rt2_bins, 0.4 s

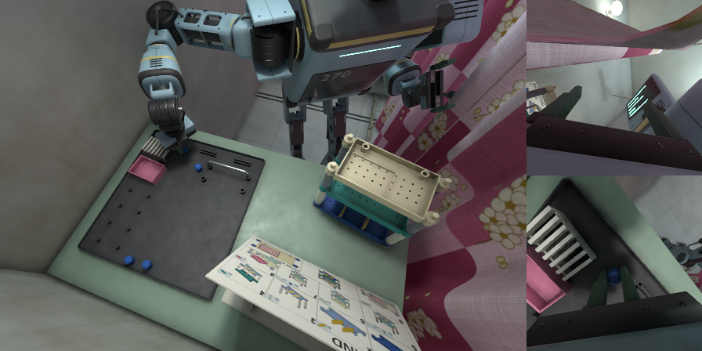R 151 -578 32, -12 -6 -99, -50 87 1, 23. L 252 223 224, 55 -24 80, -81 9 58, 110. Base. Camera 682 -383 741, -45 6 -89, 20 98 -3

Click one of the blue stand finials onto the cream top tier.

0 157 163 163 128 129 154 255 128 128 128 128 128 128 0 128 128 128
